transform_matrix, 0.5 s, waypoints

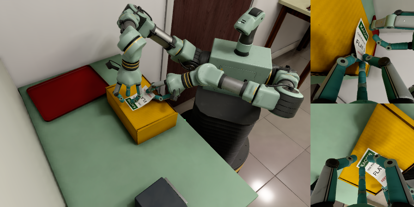R 430 -412 123, 8 -8 -99, -76 65 -11, 30, tips 0 -23 147, 19 11 146, -20 11 146. L 357 -341 111, 16 -85 -49, 47 -37 80, 0, tips 0 9 146, 6 -2 145, -5 -3 146. Base. Camera 1016 -151 768, -67 -17 -73, -29 96 4
right matrix: -0.650 -0.756 0.077 0.430 -0.760 0.645 -0.077 -0.412 0.009 -0.109 -0.994 0.123; gripper: 0.030; thumb: 0.000 -0.023 0.147; index: 0.019 0.011 0.146; middle: -0.020 0.011 0.146
left matrix: 0.866 0.472 0.164 0.357 0.364 -0.372 -0.853 -0.341 -0.342 0.799 -0.495 0.111; gripper: 0.000; thumb: 0.000 0.009 0.146; index: 0.006 -0.002 0.145; middle: -0.005 -0.003 0.146
base: 0.000 0.000 0.000

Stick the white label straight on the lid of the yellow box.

right matrix: -0.650 -0.756 0.081 0.431 -0.760 0.646 -0.072 -0.407 0.002 -0.108 -0.994 0.095; index: 0.020 0.011 0.146; middle: -0.020 0.011 0.147
left matrix: 0.862 0.481 0.160 0.357 0.369 -0.377 -0.850 -0.342 -0.349 0.791 -0.502 0.110; thumb: 0.000 -0.002 0.140; index: -0.006 0.004 0.138; middle: 0.009 0.006 0.137
